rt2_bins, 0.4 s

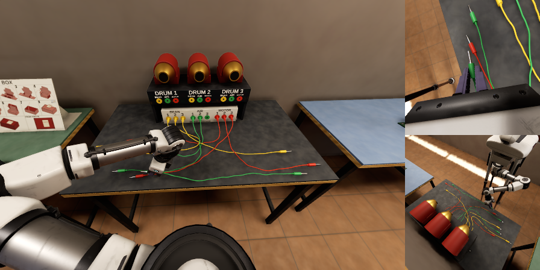R 587 179 868, 5 50 -87, 99 -12 -1, 13. Base. Head -4 44. Camera 252 -5 1382, 72 -5 -69, -6 -100 0

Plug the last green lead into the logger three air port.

0 167 99 164 128 128 71 255 128 128 128 128 128
